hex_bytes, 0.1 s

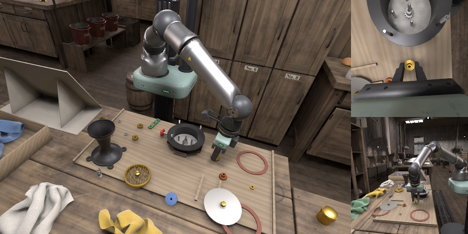R 185 574 516, -12 99 6, 44 0 90, 28. Camera 610, 4 62 78, 100 -6 0

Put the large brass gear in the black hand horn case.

7FF80080B800800800BFB
